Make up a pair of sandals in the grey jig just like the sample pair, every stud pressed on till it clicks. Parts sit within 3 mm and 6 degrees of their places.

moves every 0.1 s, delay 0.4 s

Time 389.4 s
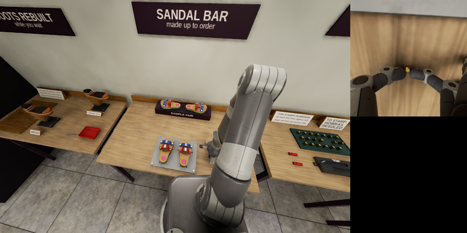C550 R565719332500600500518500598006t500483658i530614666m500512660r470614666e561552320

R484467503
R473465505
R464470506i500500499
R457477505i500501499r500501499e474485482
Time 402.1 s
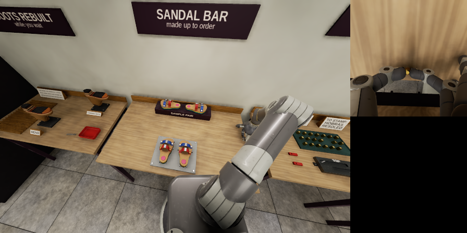C550 R642717374500600500518500598006t500483659i530608670m500512661r470607670e600578316

R454473488
R452479487
R451484486
R449487486
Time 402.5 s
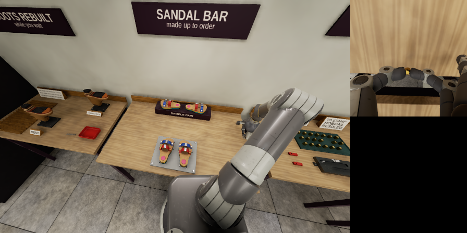C550 R635705372501600501518499598006t500483659i530606671m500512661r470606670e594567313

R448489487e476479489
R448492487e477481490
R449495486
R448497487
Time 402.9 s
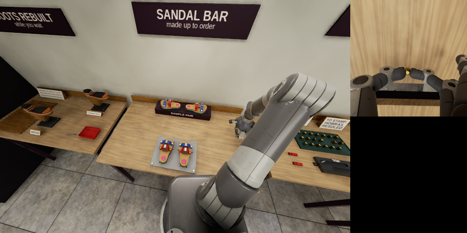C550 R615695367501600501518499598006t500483659i530605671m500512661r470606671e582552308

R447499487
R447499488
R447500490
R446500494
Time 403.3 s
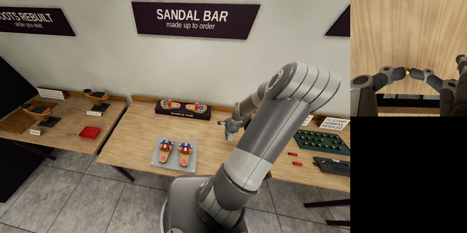C550 R589691360501600501518499598006t500483659i530605671m500512661r470606671e567542303

R446500498
R446500500
R446500501
R446500499
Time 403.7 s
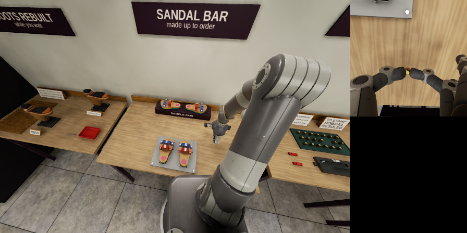C550 R568691356501600500518499598006t500483659i530605671m500512661r470606671e558538302

R447500494
R449500487
R451500480
R454501474
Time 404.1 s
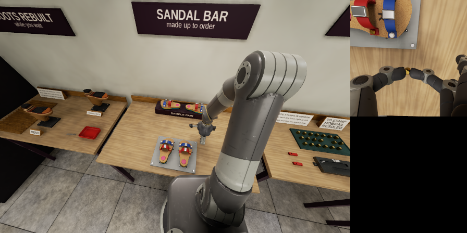C550 R544691355501600500518500598006t500483659i530605671m500512661r470606671e546537304

R460504468
R470509472
R482515483
R491517493
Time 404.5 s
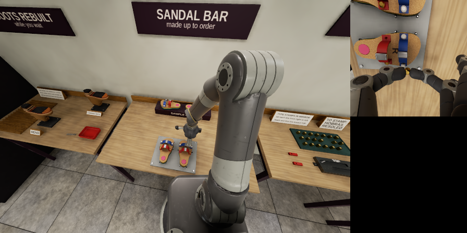C550 R521691350501600500518500598006t500483659i530605671m500512661r470606671e535536302

R497515498
R500509500
R501504500
hold
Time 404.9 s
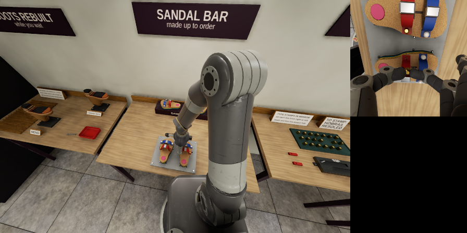C549 R508695339501600501518499598006t500483659i530605671m500512661r470606671e526536302

hold
hold
R500506500
R500511500500499501500
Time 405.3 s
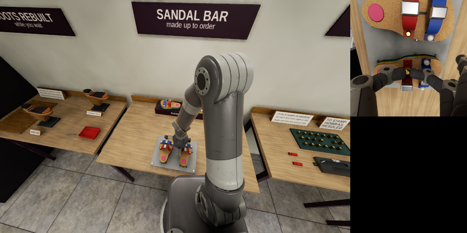C550 R507699338500600500518500598006t500483659i530605671m500512661r470606671e524538305

R499513500
R500511500
R500508499
R500506500
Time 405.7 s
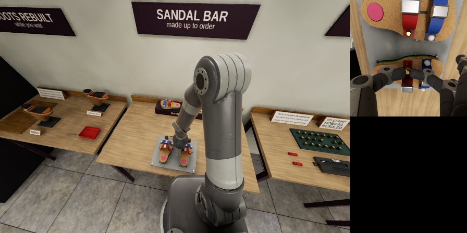C550 R507702338500600500517500598006t500483659i530605671m500512661r470606671e524540308

R500506500
R500506500
R500504500
hold
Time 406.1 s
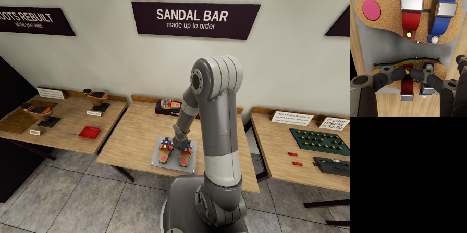C550 R507705338500600500517500599006t500483659i530605671m500512661r470606671e523542311

hold
Rt500502499m500497499
Rt500500499m500499500
Rt500498500m500502500
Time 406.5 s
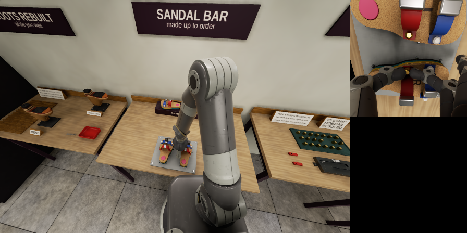C550 R507707338500600500517500599006t500483659i530605671m500512661r470606671e522544313

Rt500497500m500503500
Rt500495500m500505500
Rt500498500i500509494m500505500r500508495
Ri500514491r500513491
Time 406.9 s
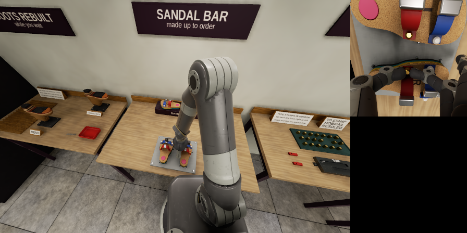C550 R507707338500600500517500599006t500482658i530605671m500512661r470606671e521544313

Ri500515489m500502499r500514490
R500497500t500501499i500510492r500511491
R500494499t500501500i500505496r500507494
R500494499t500506500i500506494m500495500r500505496
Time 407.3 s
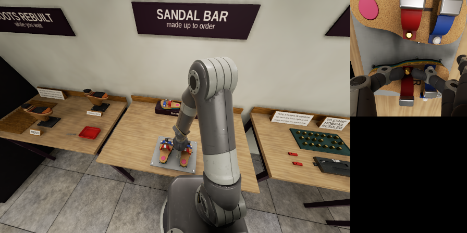C550 R507707338500600500517500599014t500479658i530609669m500517661r470609669e521544313

Rt500505500
R500499500t500505500m500495500
Rt500504500m500495500
Rt500504500m500495500
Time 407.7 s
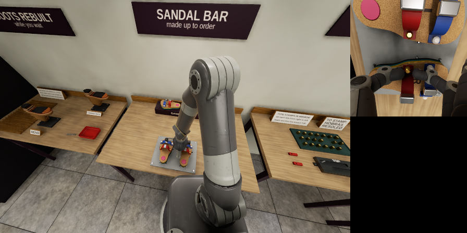C550 R507706338499600500517500599015t500480658i530620661m500518660r470622658e522543312

Rt500504500m500495500
Rt500504500m500496500
Rt500500499m500499499
R500502500t500502499i500499502m500496498r500497502
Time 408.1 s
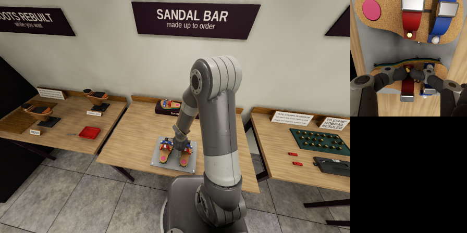C550 R507705338500600500517500599003t500485658i530624657m500511660r470625657e522542311

R500506499i500497503r500495505
R500510499t500502499i500494505r500493506
R500511499t500502499i500493506m500496498r500492506
R501515499i500492506r500493505
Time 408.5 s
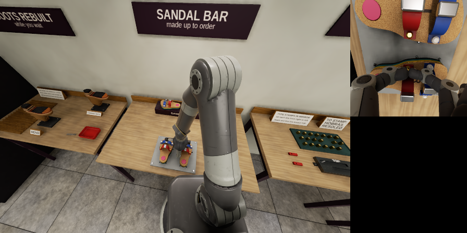C550 R507705338500600500517500599000t500488658i530624657m500509660r470625657e522542311

R501517499i500492506r500493505
R501518499i500492506m500496502r500492505
Ri500492505
Rr500495503
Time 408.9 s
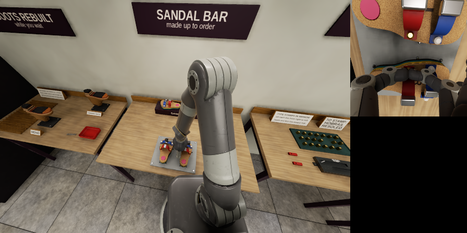C549 R507708338499600500517500599000t500489655i530619662m500508657r470616664e521544313

Ri500496502r500497502
hold
R501514499
R501510499
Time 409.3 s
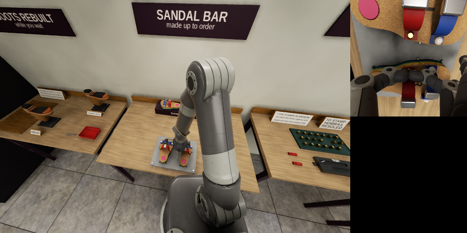C549 R507708338500600501517499599000t500489653i530609669m500508654r470608669e520544314

R500505500t500501504i500501500m500497504r500501499
R500498501t500497504i500508495m500502504r500509494
R500490501t500489504i500514490m500512504r500515489
R500483500500500500500t500480503i500515488m500523502r500517487
R499472500t500475505i500512491m500528507r500511492
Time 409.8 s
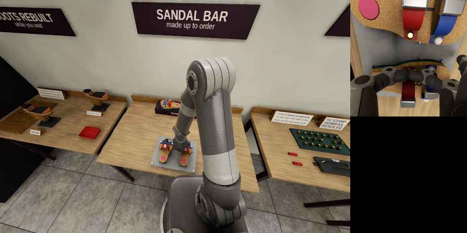C549 R507708338500600501517499599000t500489654i530606670m500507656r470606671e520544313

R496460501t500478508m500523509e518477467
R492452501t500486507r500502498
R487450501
R479453503
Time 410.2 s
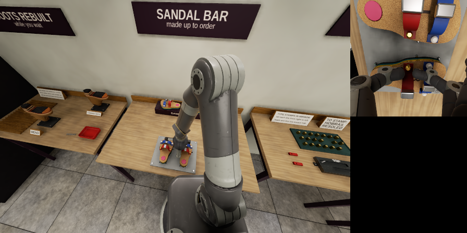C550 R507702338500600500517500598022t500476658i530620660m500522660r470621660e523541309

R472460504
R472472504r500503497
R478486502r500503497
R487496502t500499500r500503497
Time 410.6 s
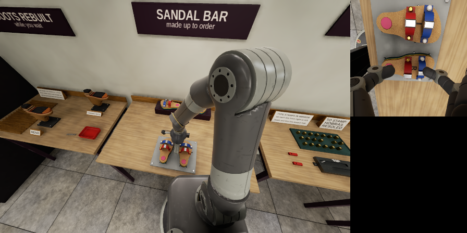C549 R502681339500600501517499598058t500459665i530624658m500540669r470621660e529531292

R495500501r500503497
Rr500503497
Rr500503497
hold
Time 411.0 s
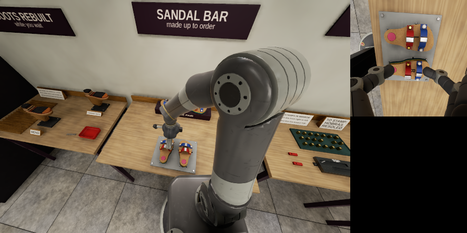C550 R492671340500600500517500598059t500458667i530624658m500540669r470619662e528528284

Rr500505496
Rr500506495
R500500500
Rr500505496
Rr500505496
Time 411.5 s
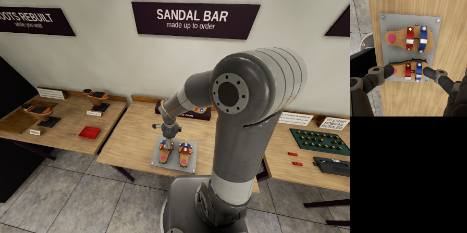C550 R491671340500600500517500598060t500457667i530624658m500540669r470615665e528529284

Rr500505496
Rr500503497
hold
hold
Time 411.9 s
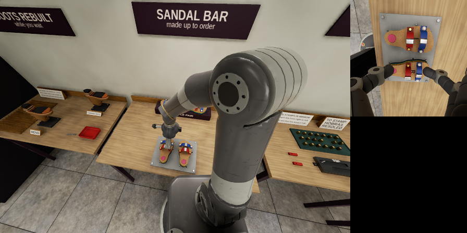C550 R491671340500600500517500598060t500457667i530624658m500540669r470619662e528529284

hold
hold
hold
hold
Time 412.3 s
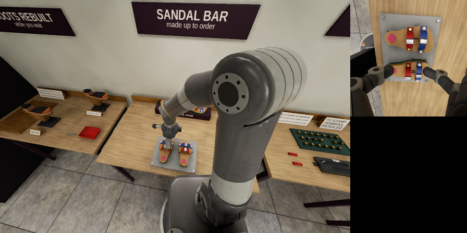C550 R491671340500600500517500598060t500457667i530624658m500540669r470623658e528529284

hold
hold
hold
hold
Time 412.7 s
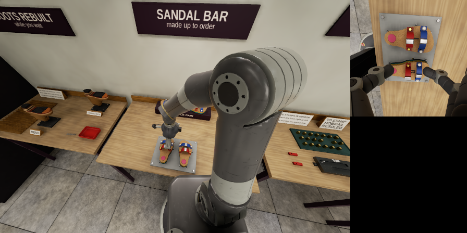C550 R491671340500600500517500598060t500457667i530624658m500540669r470624657e528529284

done
